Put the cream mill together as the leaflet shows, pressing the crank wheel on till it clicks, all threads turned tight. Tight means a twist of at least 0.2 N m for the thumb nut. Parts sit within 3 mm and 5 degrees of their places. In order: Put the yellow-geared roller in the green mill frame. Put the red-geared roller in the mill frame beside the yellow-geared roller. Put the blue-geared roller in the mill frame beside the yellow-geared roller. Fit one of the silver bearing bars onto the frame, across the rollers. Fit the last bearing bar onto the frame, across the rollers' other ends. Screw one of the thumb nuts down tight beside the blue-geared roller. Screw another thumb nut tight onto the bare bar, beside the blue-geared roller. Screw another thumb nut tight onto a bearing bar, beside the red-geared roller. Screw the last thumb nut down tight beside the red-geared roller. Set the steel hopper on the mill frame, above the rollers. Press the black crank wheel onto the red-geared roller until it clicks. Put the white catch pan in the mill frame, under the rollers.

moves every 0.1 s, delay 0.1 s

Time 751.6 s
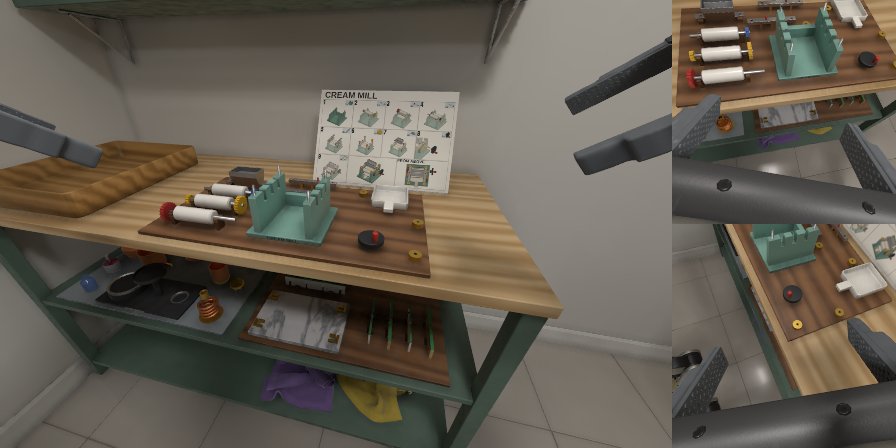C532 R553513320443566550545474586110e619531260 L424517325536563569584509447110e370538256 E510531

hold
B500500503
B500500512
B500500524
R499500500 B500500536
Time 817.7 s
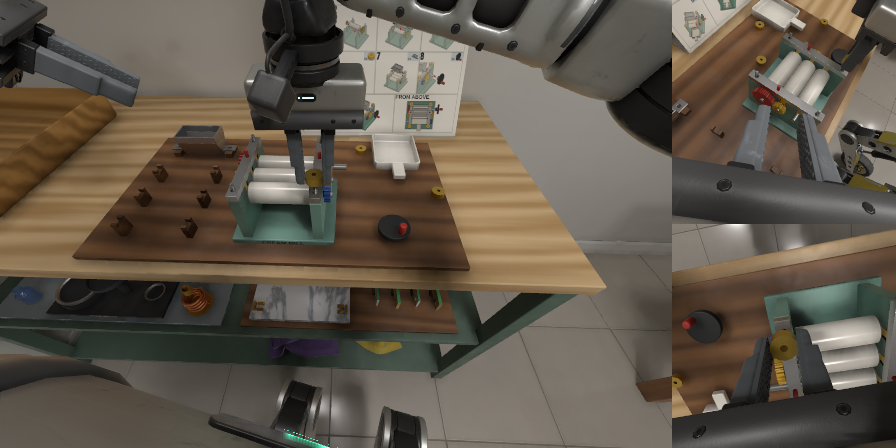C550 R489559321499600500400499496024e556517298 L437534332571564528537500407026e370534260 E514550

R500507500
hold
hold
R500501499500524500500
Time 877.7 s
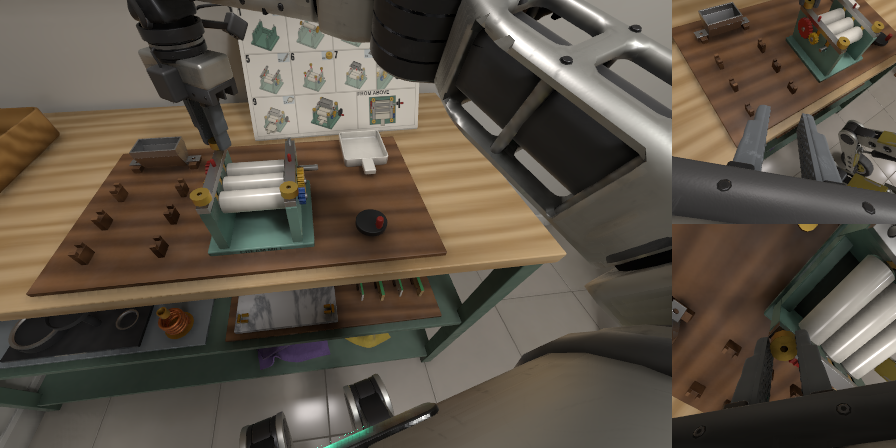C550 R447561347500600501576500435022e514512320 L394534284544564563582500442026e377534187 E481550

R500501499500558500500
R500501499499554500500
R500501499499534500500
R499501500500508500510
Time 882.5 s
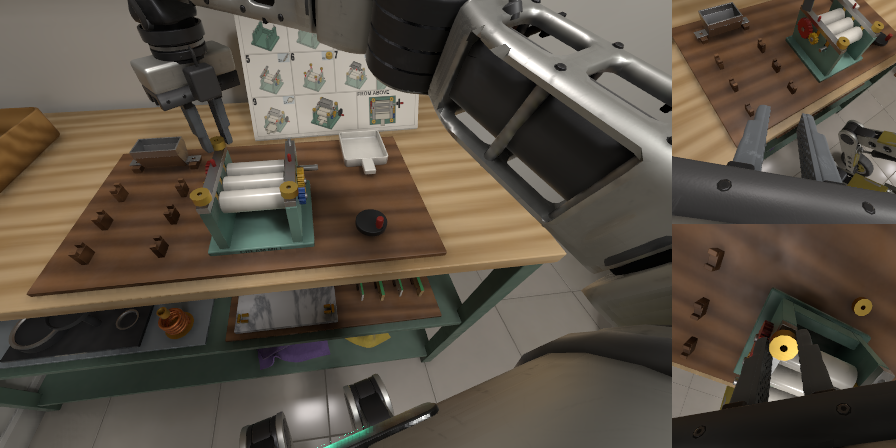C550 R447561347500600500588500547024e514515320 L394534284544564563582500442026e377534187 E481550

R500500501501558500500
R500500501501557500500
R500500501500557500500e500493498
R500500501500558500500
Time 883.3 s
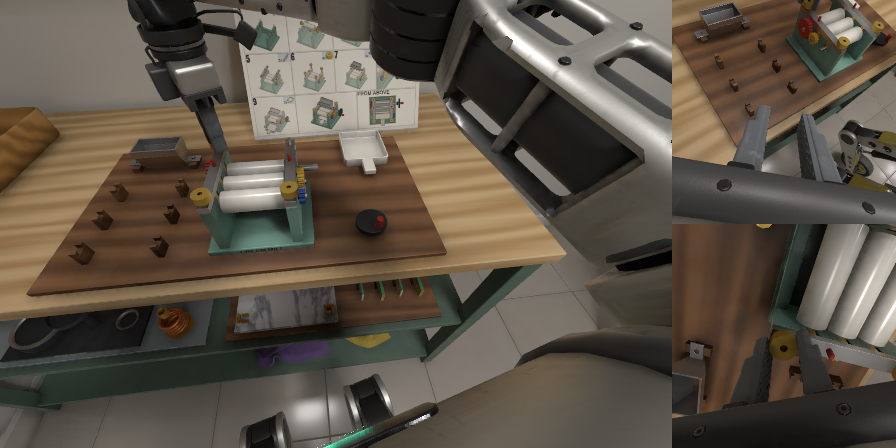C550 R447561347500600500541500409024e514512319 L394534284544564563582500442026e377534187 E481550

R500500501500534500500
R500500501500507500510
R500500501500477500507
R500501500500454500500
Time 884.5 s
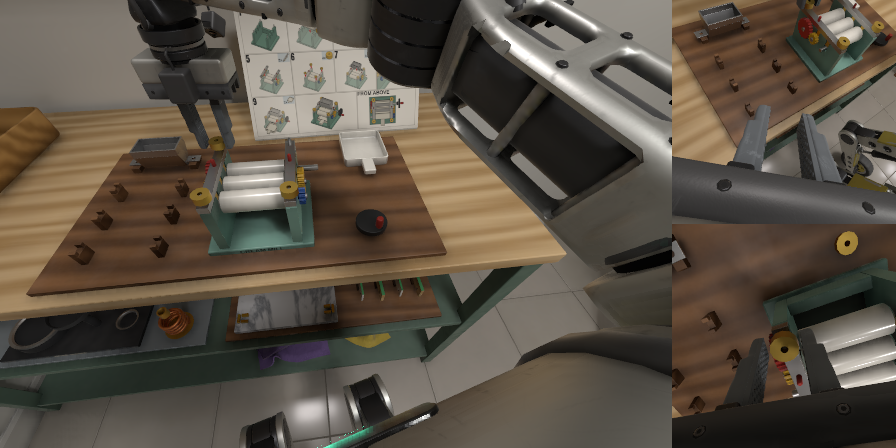C550 R447562347500600500598500522031e514514320 L394534284544564563582500442026e377534187 E481550

R500500500500442500500
R500500500500443500500
R500500500500443500500
R500500500500443500500
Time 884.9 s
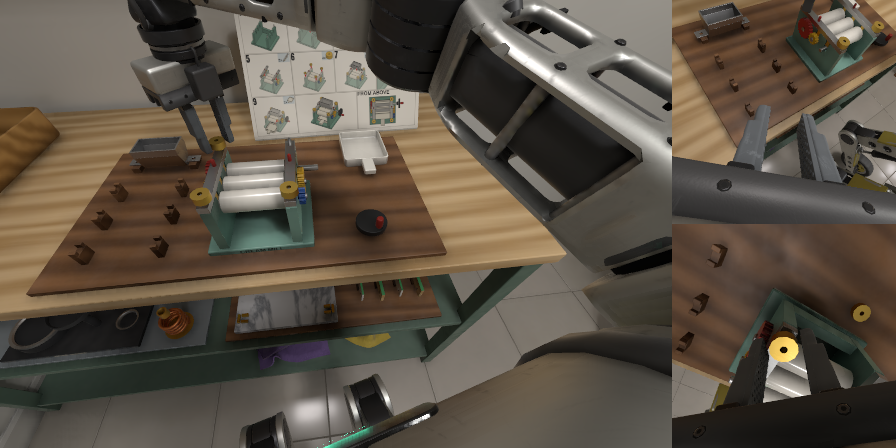C550 R447562347500600500545500589031e514515320 L394534284544564563582500442026e377534187 E481550

R500500500500443500500
R500500500500442500500
R500500500499442500500
R500500500499443500500
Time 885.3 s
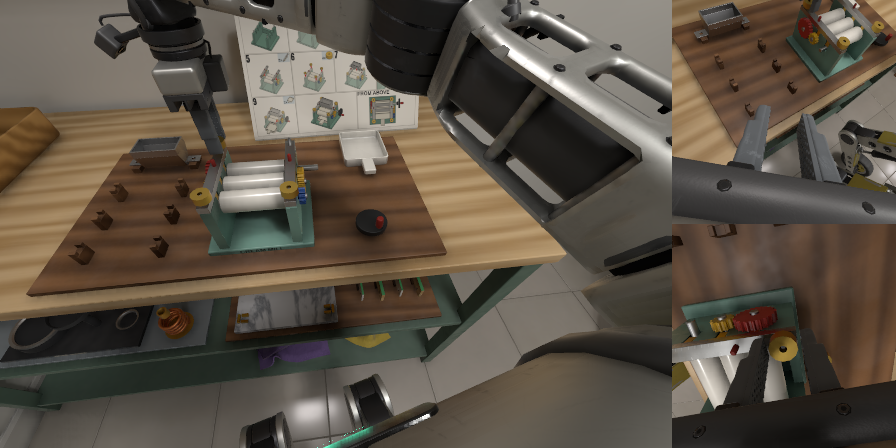C550 R447561347500600500460500592031e514516320 L394534284544564563582500442026e377534187 E481550

R500500500500443500500
R500500500500443500500
R500500500500442500500
R500500500500442500500
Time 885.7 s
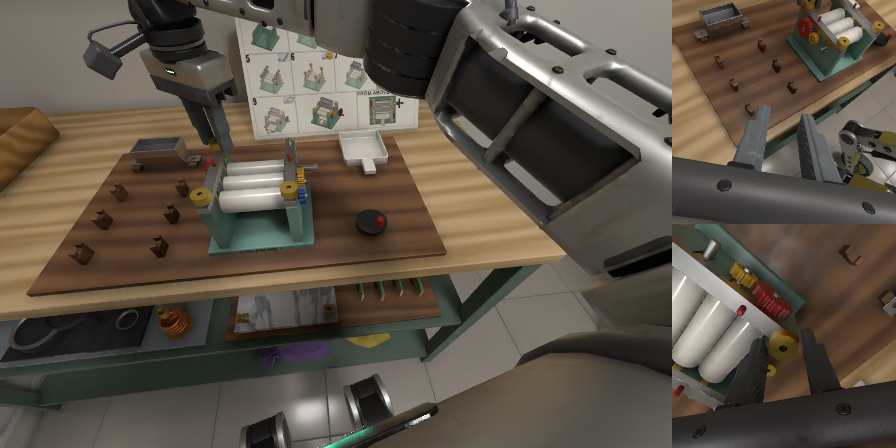C550 R447562347500600500404501528031e513516320 L394534284544564563582500442026e377534187 E481550

R500500500500443500500
R500500500500447500500
R500500500500467500500
R500500500500488500500
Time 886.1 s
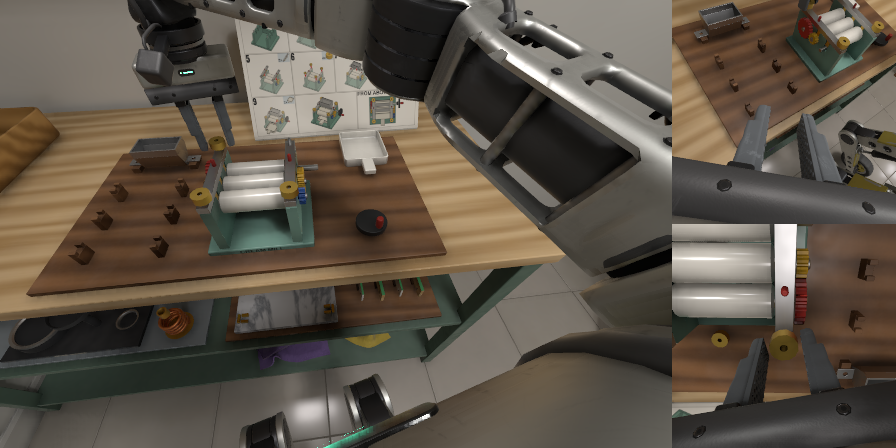C550 R447562347500600500413500450031e514517321 L394534284544564563582500442026e377534187 E481550

hold
hold
R500500500500525500469
R500500500500550500500
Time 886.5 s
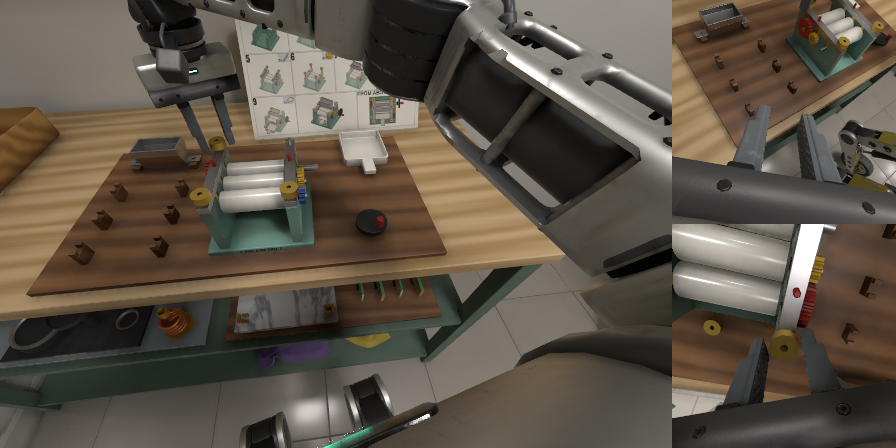C550 R447562347500600500413500451031e514517321 L394534284544564563582500442026e377534187 E481550

R500500500500557500500
R500500500500557500500
R500500500500557500500
R500500500500558500500
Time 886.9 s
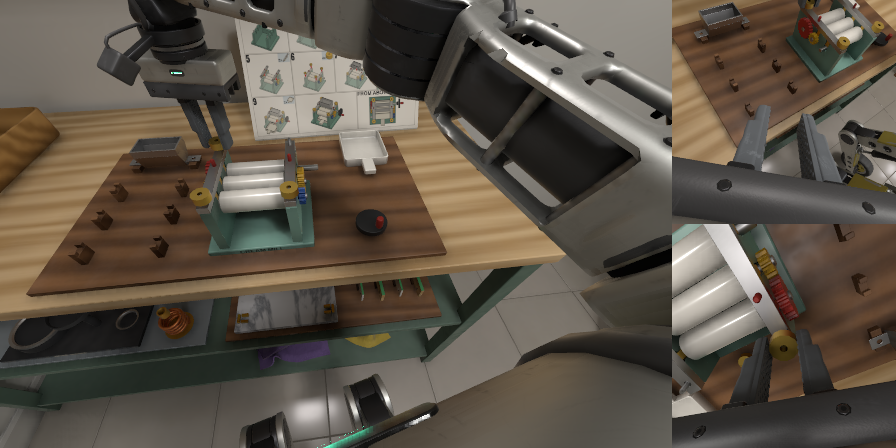C550 R447562347500600500410500544024e514516321 L394534284544564563582500442026e377534187 E481550

R500500500500558500500
R499500500500557500500
R499500500500557500500
R499500501500558500500
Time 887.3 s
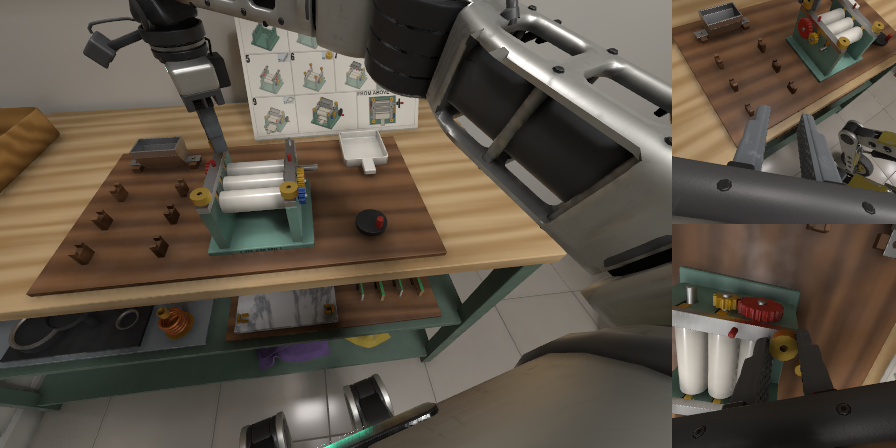C550 R447562347500600500466500594024e514516321 L394534284544564563582500442026e377534187 E481550

R499500501500558500500
R499500501500558500500
R499500501500558500500
R499500501501557500500
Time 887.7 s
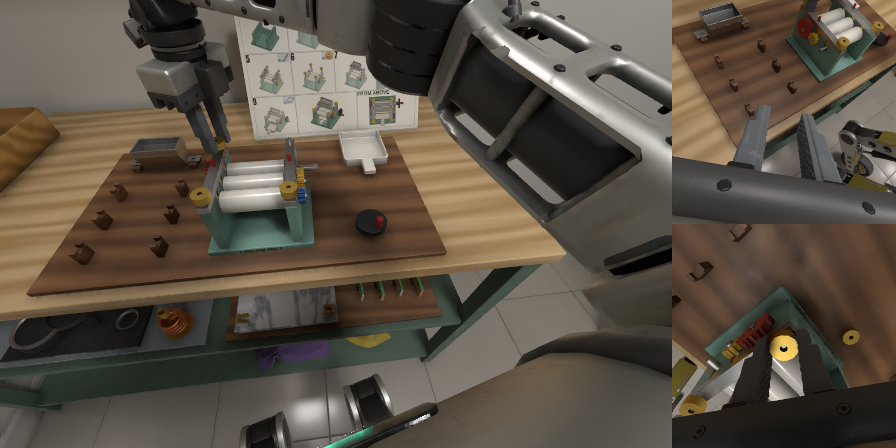C550 R447562347500600500551500586024e514515321 L394534284544564563582500442026e377534187 E481550

R499500501501557500500
R499500501500558500500
R500500502500558500500
R500500502500558499500
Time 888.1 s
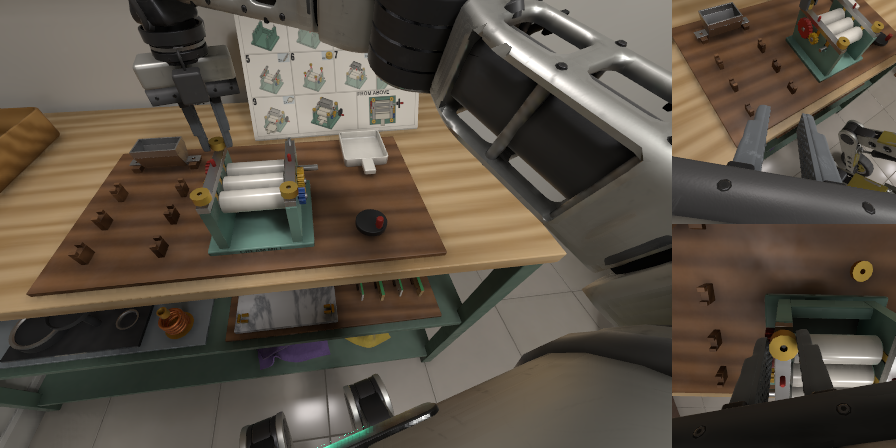C550 R447562347500600500599500516024e514514321 L394534284544564563582500442026e377534187 E481550

R500500502500558499500
R500500501501558499500
R500500501501558499500e499494498
R500500501500557499500
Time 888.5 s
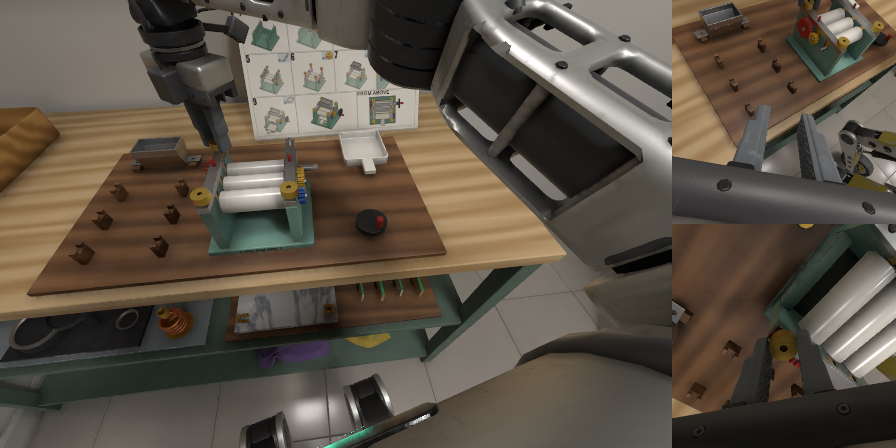C550 R447562347500600500575500434024e514513320 L394534284544564563582500442026e377534187 E481550

R500500501500557500500
R500501501500554500500
R501500501500534500500
R501500501500508500510
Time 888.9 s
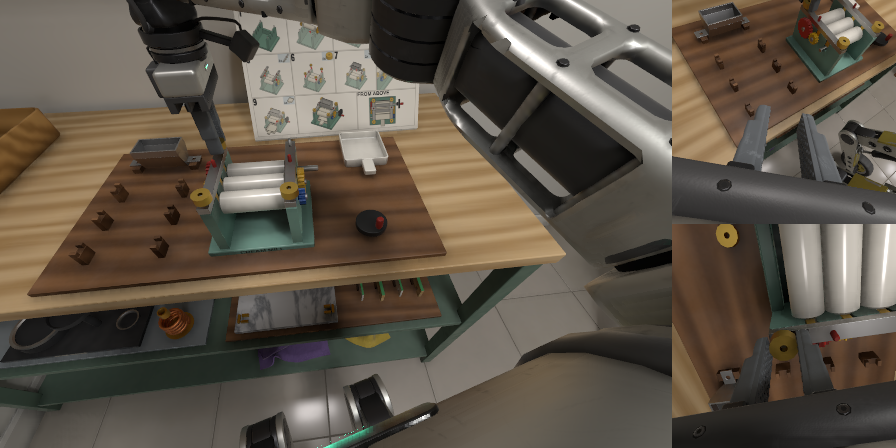C550 R447562347500600500504500400024e514512320 L394534284544564563582500442026e377534187 E481550

R501500501500478500507
R500500500500454500500
R499501500500444500500
R500501500500443500500
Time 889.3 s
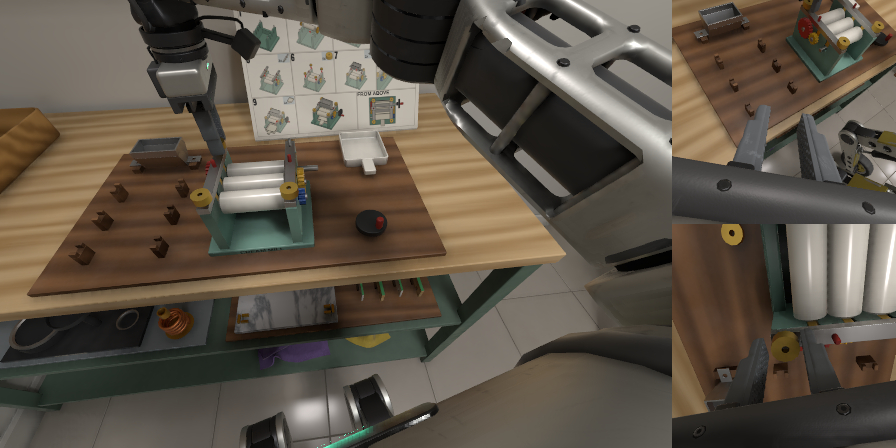C550 R447562347500600500545500411031e514513320 L394534284544564563582500442026e377534187 E481550

R500500500500443500500
R500500500500443500500
R500500500500443500500
R500500500500443500500
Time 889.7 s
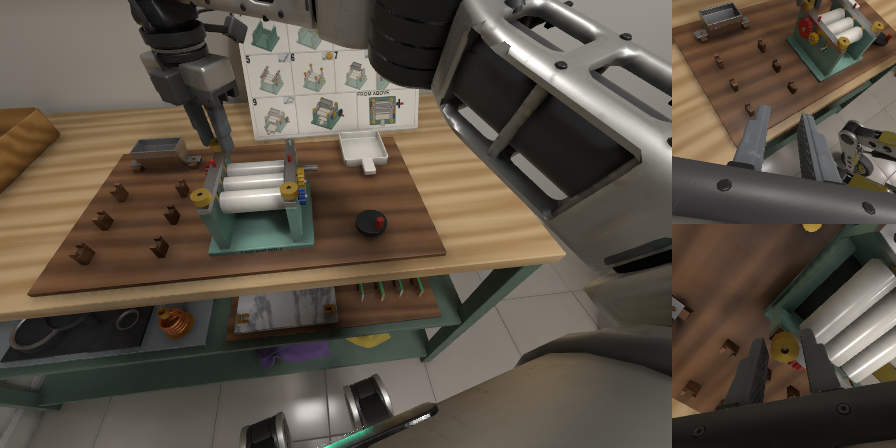C550 R447562347500600500599500488031e514514320 L394534284544564563582500442026e377534187 E481550

R500500500500443500500
R500500500500443500500
R500500500500443500500
R500500500500443500500
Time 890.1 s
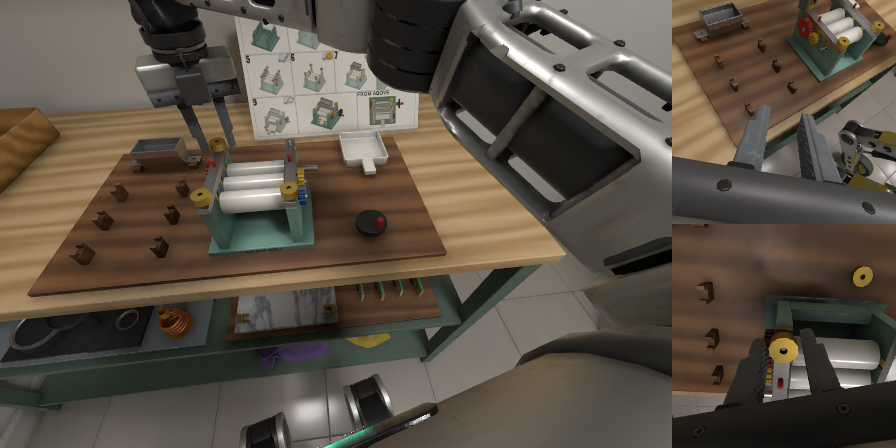C550 R447562347500600500580500560031e514515320 L394534284544564563582500442026e377534187 E481550

R500500500500443500500
R500500500500444500500
R500500500500444500500
R500500500500443500500
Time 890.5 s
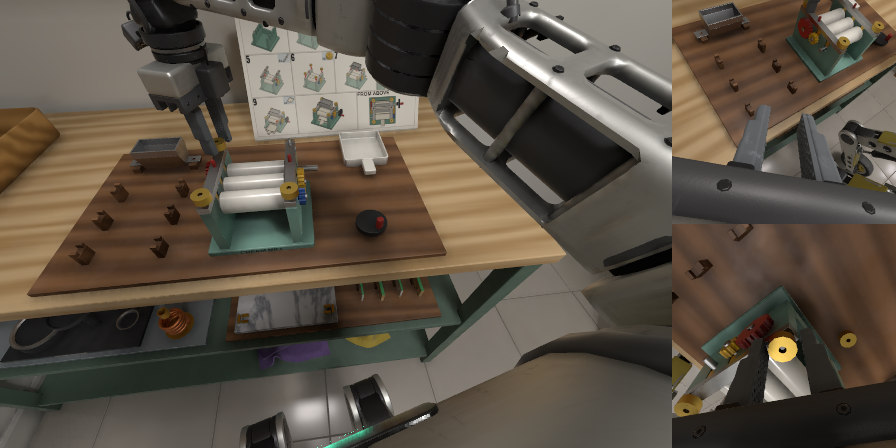C550 R447562347500600500496500600031e514516321 L394534284544564563582500442026e377534187 E481550

R500500500499443500500
R500500500499443500500
R500500500500443500500
R500500499500443501500
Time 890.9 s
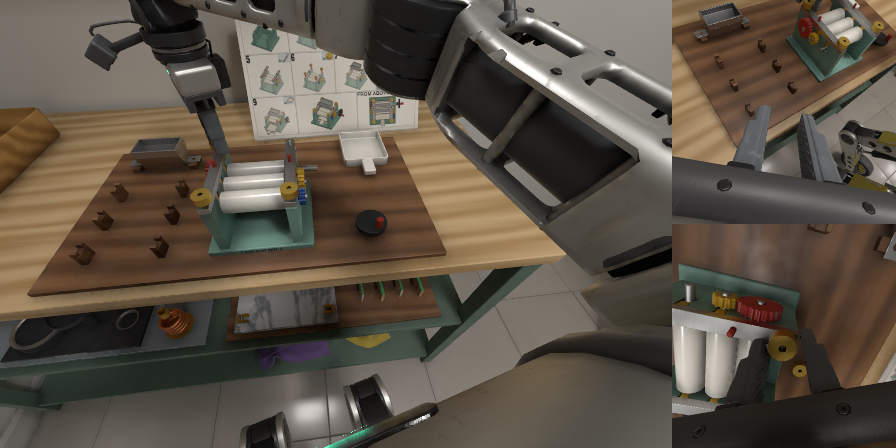C550 R447562347500600500421500561031e514517321 L394534284544564563582500442026e377534187 E481550

R500500500500443500500
R500500500500443500500
R500500500500443500500
R500500500500443500500
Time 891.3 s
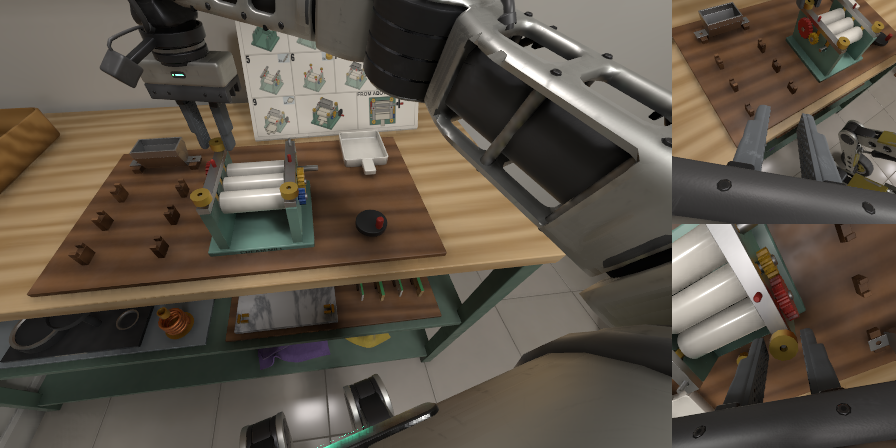C550 R447562347500600500402500479031e514517321 L394534284545564563582500442026e377534187 E481550

R500500500500443500500
R500500500500447500500
R500500500500468500500
R500500500500489500500
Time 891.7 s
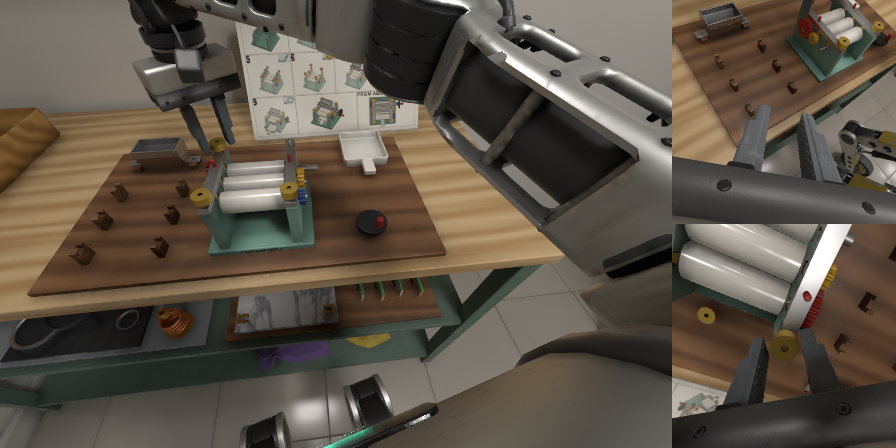C550 R447562347500600500438500422031e514517321 L394534284544564563582500442026e377534187 E481550

hold
hold
R500500500500525500469
R500500500500549500500
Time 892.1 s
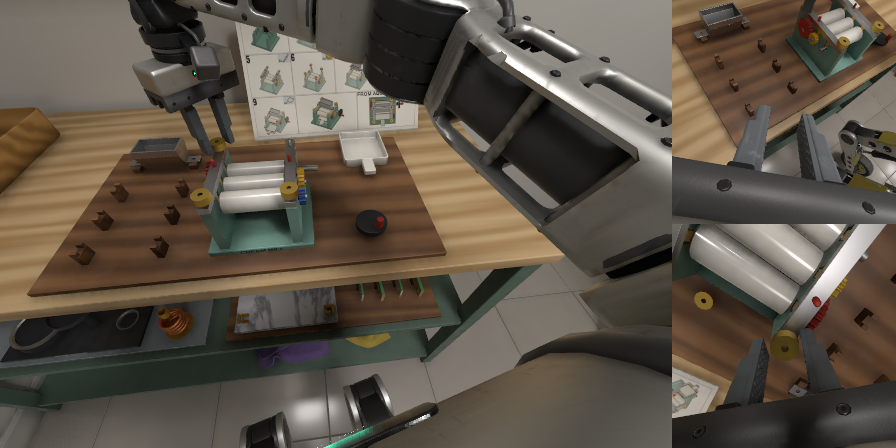C550 R447562347500600500430500429024e514517321 L394534284544564563582500442026e377534187 E481550

R500500501500557500500
R500500501500557500500
R500500501500557500500
R500500501500558500500
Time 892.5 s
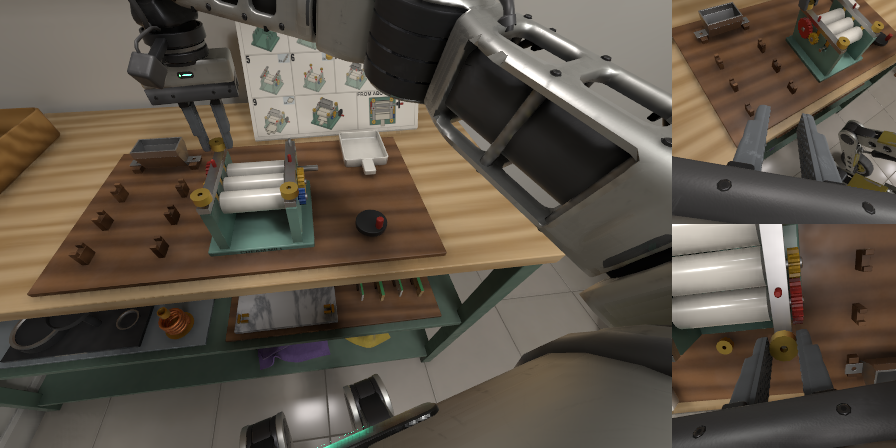C550 R447562347500600500400500496024e514517321 L394534284544564563582500442026e377534187 E481550

R500500501500558500500
R500500501500557500500
R500500501500557500500
R500500501500558500500
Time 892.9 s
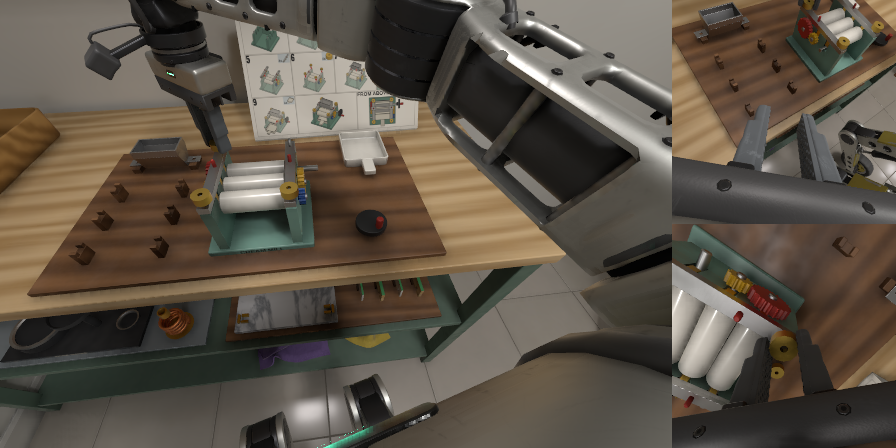C550 R447562347500600500433500574024e514517321 L394534284544564563582500442026e377534187 E481550

R500500501500558500500
R500500501500557500500
R500500501500557500500
R500500501500558500500
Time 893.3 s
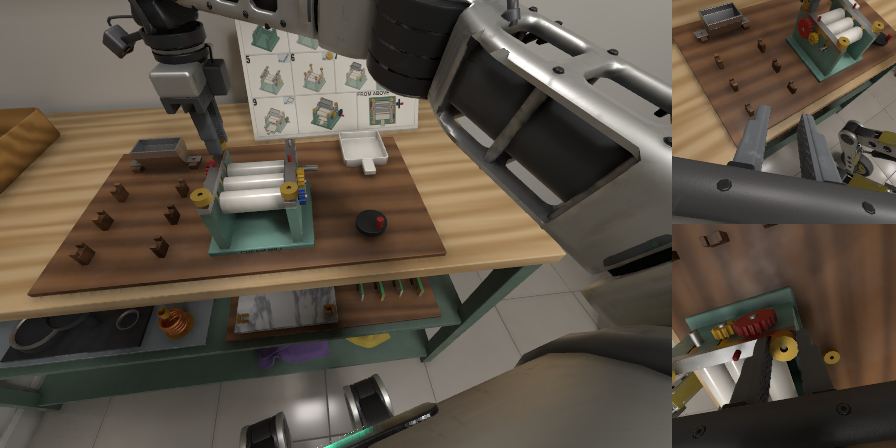C550 R447562347500600500515500599024e514516321 L394534284544564563582500442026e377534187 E481550

R500500501500558500500
R500500501500557500500
R500500501500557500500
R500500501500558500500
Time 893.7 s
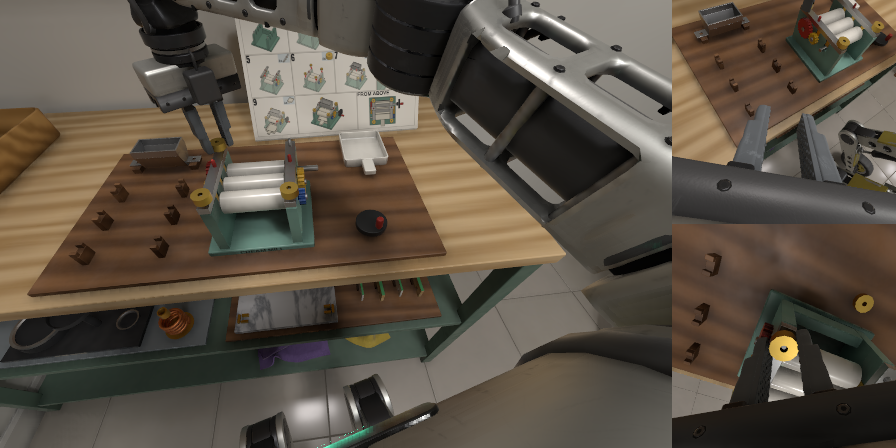C550 R447562347500600500585500552024e514515321 L394534284544564563582500442026e377534187 E481550

R500501501500558500500e499494498
R500501501500557500500
R500501501500557500500
R500501501500558500500
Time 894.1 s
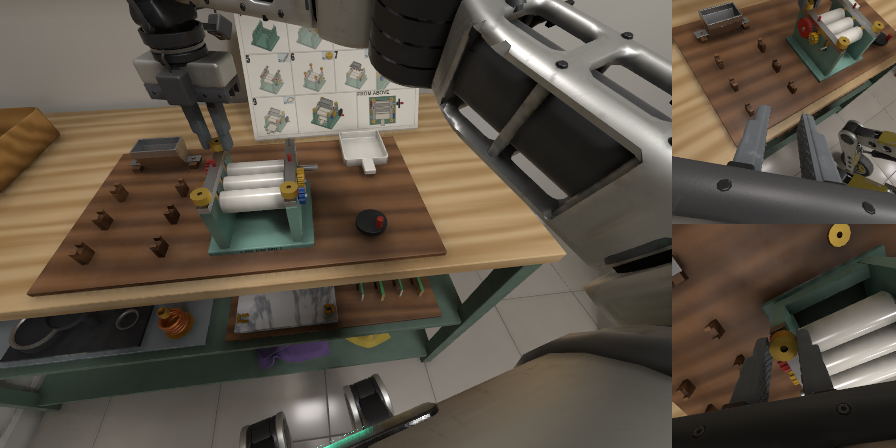C550 R447562347500600500595500468024e514513320 L394534284545564563582500442026e377534187 E481550

R500501501500558500500
R500501501500554500500
R500501501500534500500
hold
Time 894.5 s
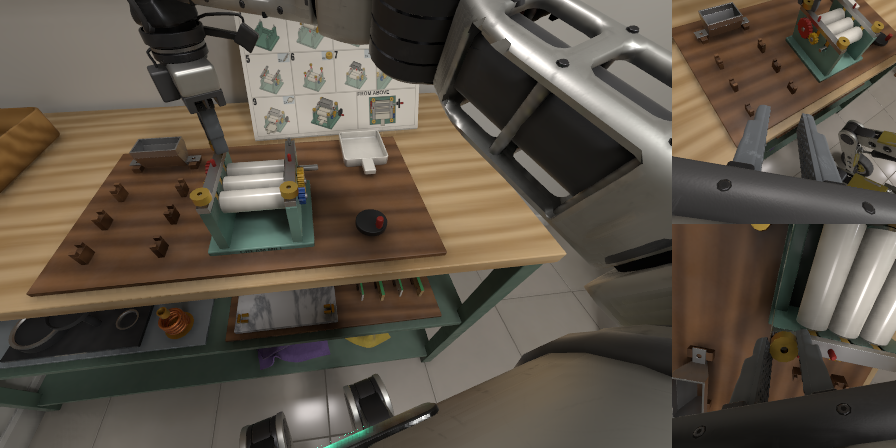C550 R447562347500600500542500409023e514512320 L394534284544564563582500442026e377534187 E481550

hold
hold
R499500500500512500500
R499500500500521500500
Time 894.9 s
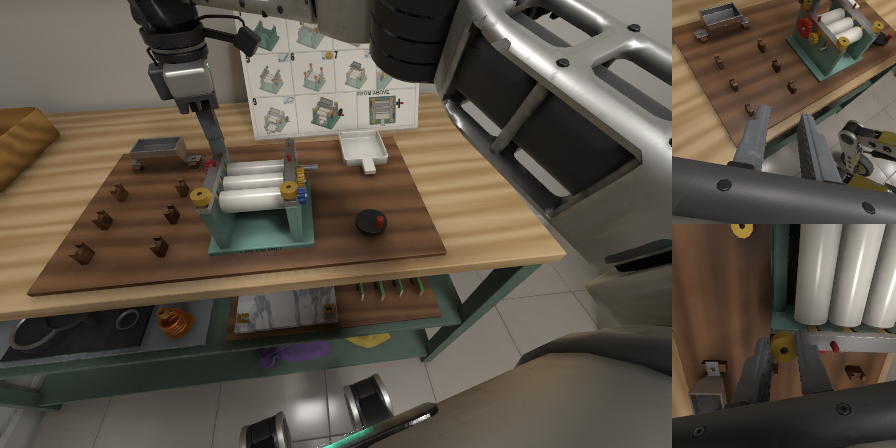C550 R447562347500600500532500405022e514512320 L394534284544564563582500442026e377534187 E481550

R499500501500516500500
hold
hold
R500500501500502500510
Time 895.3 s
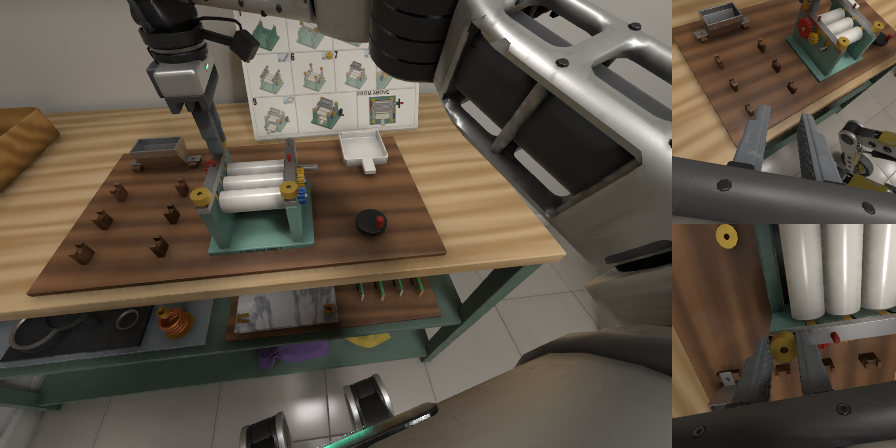C550 R447562347501600500520500402022e514512320 L394534284544564563582500442026e377534187 E481550

R500500501500501500509
hold
R499500499
R499499499
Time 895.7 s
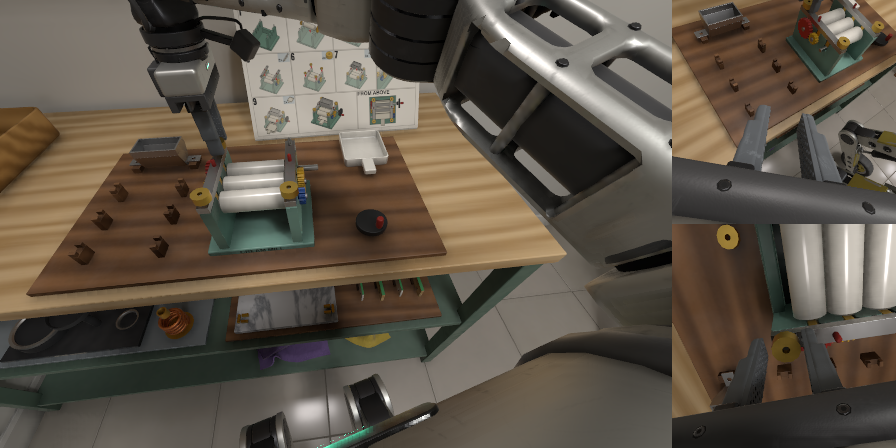C550 R447562347501600500519500402032e514512319 L394534284544564563582500442026e377534187 E481550

R500495500
R501489500500498500500
R502482501500491500500
R503479502500482500500
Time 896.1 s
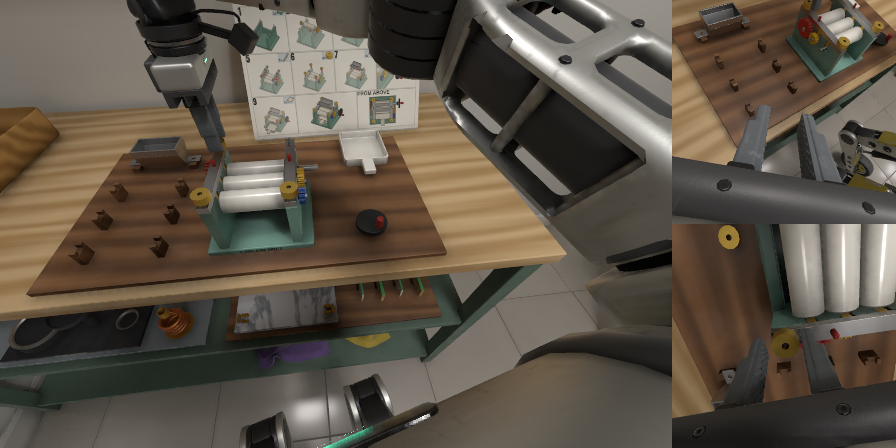C550 R448557347500600500525500403031e513510319 L394534284544564563582500442026e377534187 E481550

R504484503500471500500
R506492504500463500513
R507497505500459500500
R507499505500458501500
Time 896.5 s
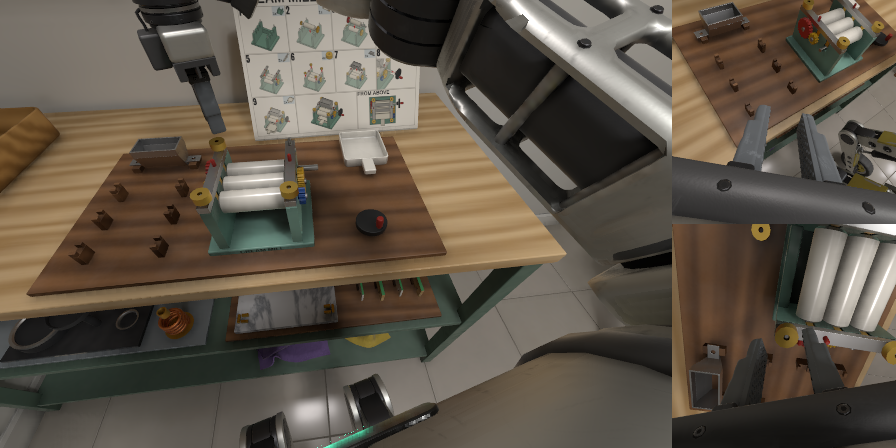C550 R450553349501600500570500429044e515508319 L394534284545564563582500442026e377534187 E481550

R507500505500458501500
R507501505500457500500
R508501505500457500500
R508500505500458500500
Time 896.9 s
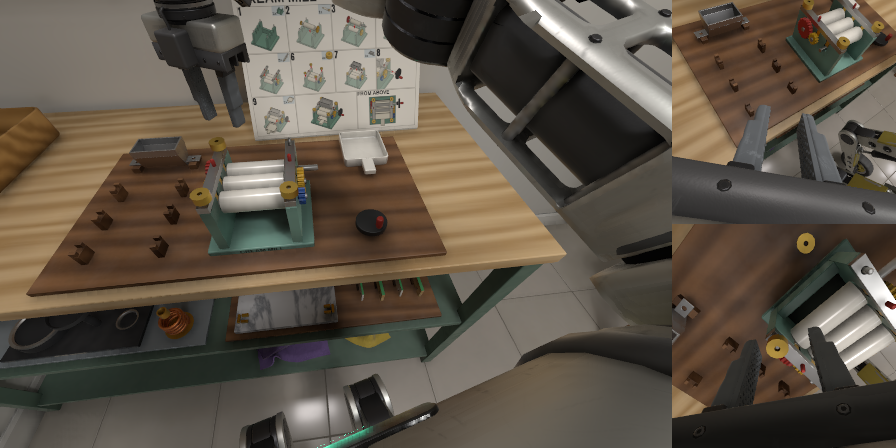C550 R453553351500600500599500486044e518509321 L394534284545564563582500442026e377534187 E481550

R507500505501458500500
R507500505501457500500
R507500505500457500500
R507500504500458500500
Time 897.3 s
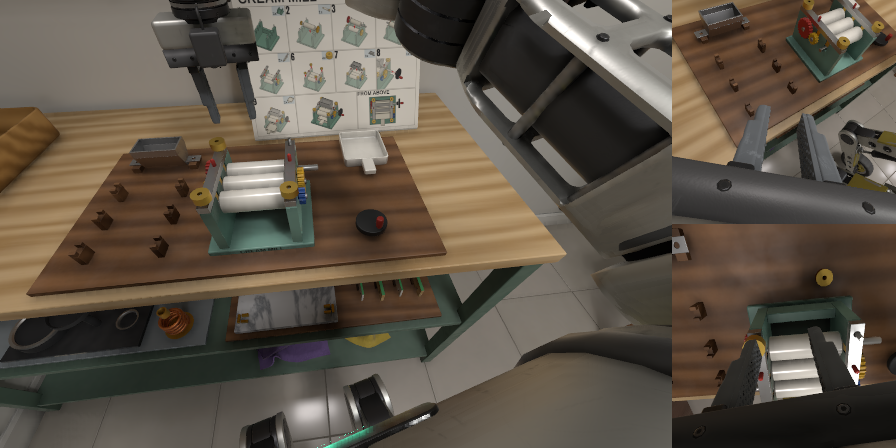C550 R456553353500600500587500549044e521510322 L394534284544564563582500442026e377534187 E481550

R507500505500458500500
R507500505500457500500
R507501505500457500500
R507501505500458500500
